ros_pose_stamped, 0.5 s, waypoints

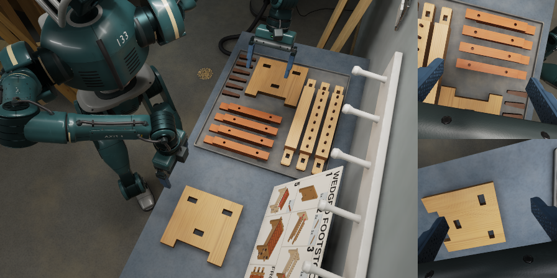R 443 30 1008, 0 0 -100, -62 79 0, 110. L 330 417 1078, 25 -35 -90, -80 -60 1, 110. Base. Camera 888 -50 1863, -47 20 -86, 50 87 -7
right_pose: {position: {x: 0.4432, y: 0.0299, z: 1.0080}, orientation: {x: -0.326, y: 0.945, z: 0.002, w: 0.000}}
right_gripper: {position: 0.1100}
left_pose: {position: {x: 0.3303, y: 0.4172, z: 1.0782}, orientation: {x: 0.874, y: -0.434, z: 0.194, w: 0.103}}
left_gripper: {position: 0.1100}
base: {forward: 0.0000, left: 0.0000, turn_left: 0.000}

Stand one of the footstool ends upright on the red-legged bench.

right_pose: {position: {x: 0.4496, y: 0.0350, z: 0.9820}, orientation: {x: -0.326, y: 0.945, z: 0.002, w: 0.000}}
right_gripper: {position: 0.0638}
left_pose: {position: {x: 0.3525, y: 0.4391, z: 1.0383}, orientation: {x: 0.874, y: -0.433, z: 0.194, w: 0.103}}
left_gripper: {position: 0.0638}
base: {forward: -0.0001, left: -0.0001, turn_left: 0.000}
